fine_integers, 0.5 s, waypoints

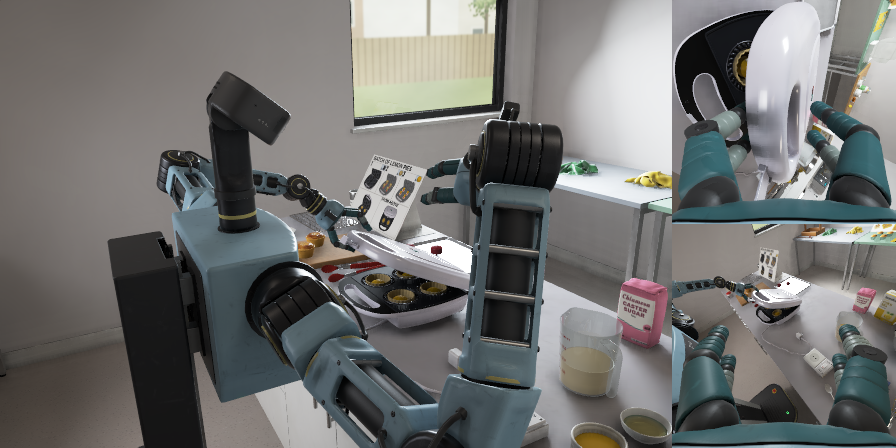R 318 -269 511, 45 79 -41, 79 -57 -22, 112, tips 19 -66 131, 19 66 131, -19 66 131, -19 -66 131. L 479 431 219, 69 -25 -68, 68 -8 73, 55, tips 19 35 131, 19 -36 131, -19 -36 131, -19 35 131. Base. Camera -139 -827 700, 38 87 -30, 91 -42 -5
31838,-26862,51058,-20210,-8680,-11366,11170,1858,-6585,13116,1857,6569,13122,-1857,6569,13122,-1857,-6570,13121,47904,43147,21867,18315,15132,5369,5495,1856,3509,13116,1857,-3607,13108,-1857,-3603,13107,-1857,3542,13131,0,0,0

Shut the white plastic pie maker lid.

31833,-26836,51065,-20213,-8675,-11372,11170,1858,-6583,13116,1857,6567,13122,-1857,6567,13122,-1857,-6567,13122,45193,43001,14105,18382,14127,6423,5242,1856,3506,13117,1857,-3319,13107,-1857,-3401,13107,-1857,3615,13137,26,-33,9
